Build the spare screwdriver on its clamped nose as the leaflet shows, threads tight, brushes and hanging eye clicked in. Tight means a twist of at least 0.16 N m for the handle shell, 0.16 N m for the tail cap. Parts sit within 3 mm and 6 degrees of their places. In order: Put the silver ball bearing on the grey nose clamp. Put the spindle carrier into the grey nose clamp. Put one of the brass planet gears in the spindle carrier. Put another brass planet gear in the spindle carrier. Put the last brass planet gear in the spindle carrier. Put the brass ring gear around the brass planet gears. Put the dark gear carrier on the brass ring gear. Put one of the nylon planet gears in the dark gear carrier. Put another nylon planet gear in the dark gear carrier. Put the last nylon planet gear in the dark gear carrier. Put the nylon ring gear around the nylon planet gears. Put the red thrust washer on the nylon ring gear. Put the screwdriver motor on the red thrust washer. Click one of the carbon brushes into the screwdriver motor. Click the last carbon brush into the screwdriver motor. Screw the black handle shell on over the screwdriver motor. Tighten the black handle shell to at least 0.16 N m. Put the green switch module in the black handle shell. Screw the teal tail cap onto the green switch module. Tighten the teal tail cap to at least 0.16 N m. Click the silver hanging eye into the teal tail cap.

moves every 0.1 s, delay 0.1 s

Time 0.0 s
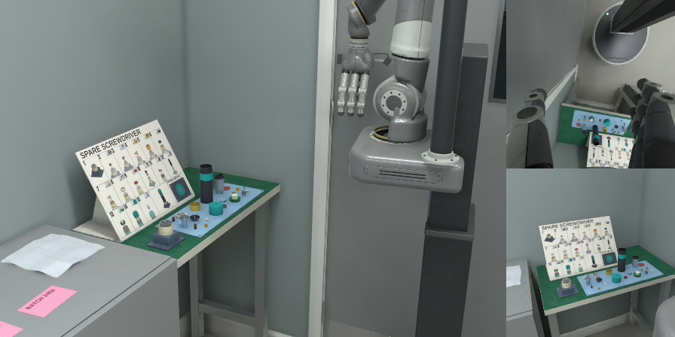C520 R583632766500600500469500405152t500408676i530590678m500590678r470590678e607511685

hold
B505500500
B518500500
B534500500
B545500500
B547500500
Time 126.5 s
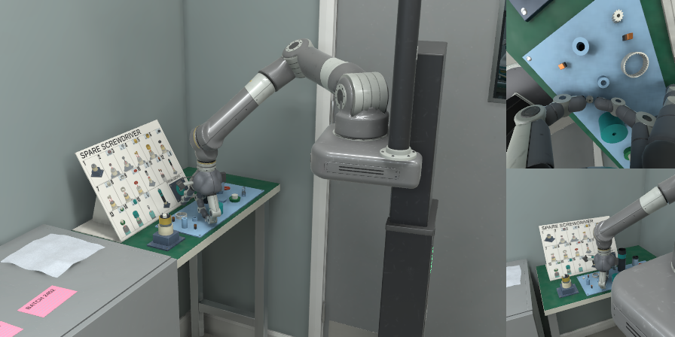C520 R465724748498600504455495589013t500481658i530625657m500517660r470624657e540599779

Rt500504500m500496500
Rt500505500m500495500
Rt500505500m500495500
Rt500504500m500495500
Rt500499500m500499500
Rt500500499i500497502m500497498r500498502
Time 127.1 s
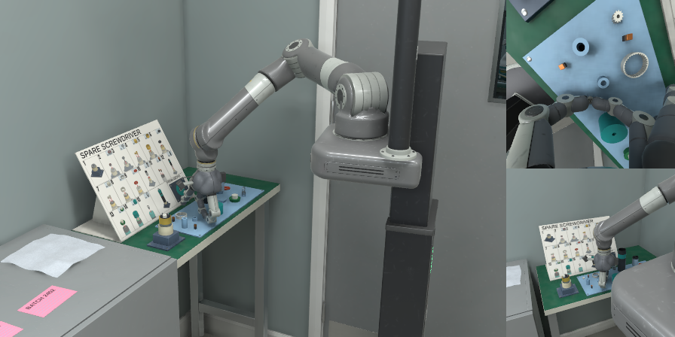C520 R465724748498600505455495589004t500485658i530625657m500512660r470624657e540599779

Rt500502498i500493506m500496497r500493506
Ri500493506r500493506
Rt500503498i500492506m500496498r500492506
Ri500492506r500492506
Ri500492506r500492506
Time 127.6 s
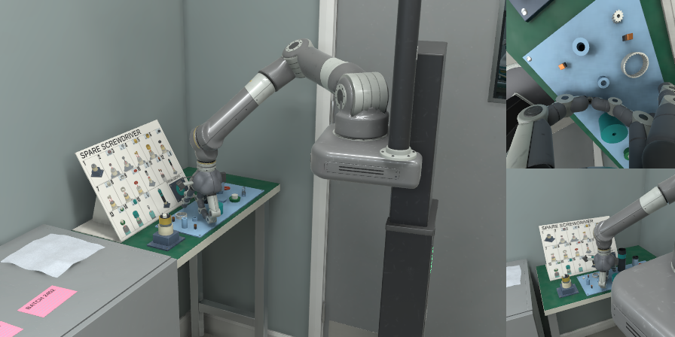C520 R465724748498600504455495589004t500484658i530617663m500511660r470617663e540599779

Ri500492505r500492505
R500499500i500492505r500492505
R500497500i500493504
R500492500i500493504r500494503
R499486499500501500500
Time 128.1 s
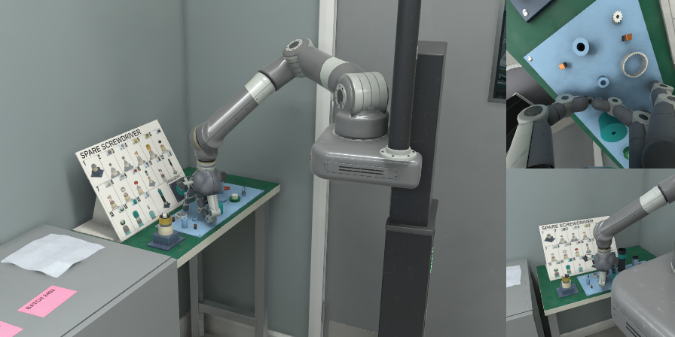C520 R465723748498600504455495589004t500484658i530605671m500512660r470606671e540599779

R495476494500505500500r500496502e498483497
R489468486500510500500e491478493
R478469475500519500500e475476485
R470474465500527500500e461477477
R466476460500530499500e457478472
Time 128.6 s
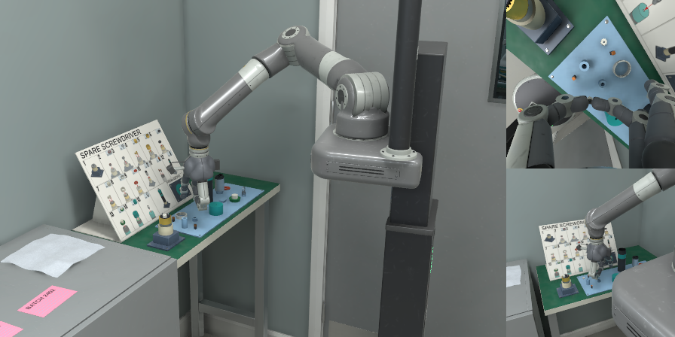C520 R458709740498600505476495597004t500484658i530601674m500512660r470600674e536589776

R466476460500531499500e458480469
R467477461500531500500e462482468
R467479462500530500500e466483467
R470487465500527500500e468490468
R475496470500523500500e473497473
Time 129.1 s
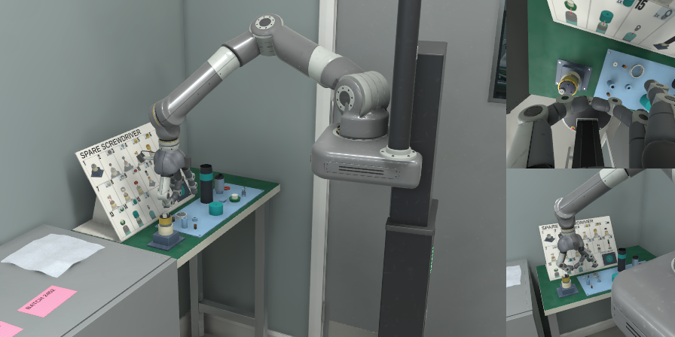C520 R441697720502600505528495596004t500484658i530600674m500512660r470600674e514578758

R485505483500514501500
R495510494500505501500
R500509500
R500505500
R500502500500500500500
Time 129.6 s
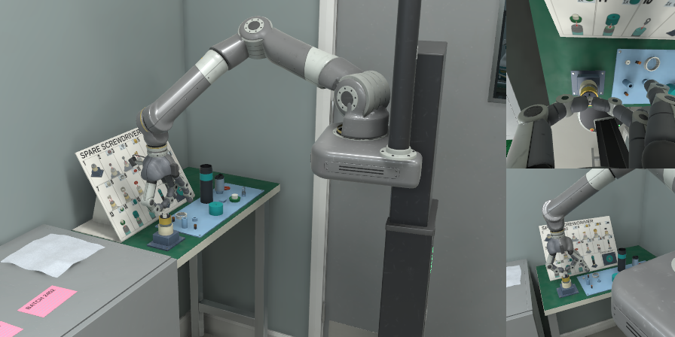C520 R434699712503600505550495587004t500484658i530600674m500512660r470600674e505579750

hold
hold
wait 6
R500501501
R499502501500501501500
hold
